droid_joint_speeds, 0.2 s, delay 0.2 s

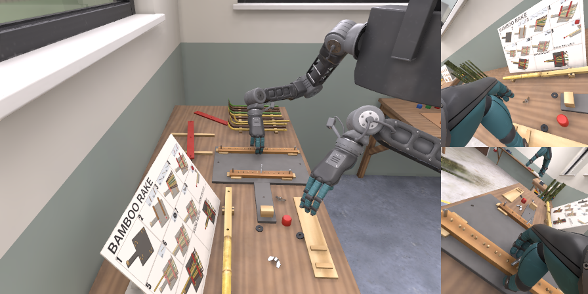R joints -28 30 21 118 66 -74 -57, 342 -358 21, 1 1 -100, 62 79 1, 43, tips 15 17 124, 24 75 125, 6 76 125, -10 40 66. L joints 48 27 -59 107 23 -89 60, 548 60 160, 0 0 -100, -100 0 0, 96, tips 15 12 123, 21 -106 124, 4 -106 125, -13 -107 122. Torso joints 397. Base. Camera 1080 314 650, -52 -66 -54, -79 62 0

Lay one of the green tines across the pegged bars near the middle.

[0.00, 0.00, 0.00, 0.01, 0.00, -0.01, 0.01, 0.55, 0.000, 0.000, 0.000, 0.000, 0.000, 0.000, 0.000, 0.000, 0.000, 0.000, 0.000, 0.000, 0.00, 0.00, 0.00, 0.00, 0.00, 0.00, 0.00, 0.00, 0.000, 0.000, 0.000, 0.000, 0.000, 0.000, 0.000, 0.000, 0.000, 0.000, 0.000, 0.000, 0.000, 0.000, 0.000, 0.00]
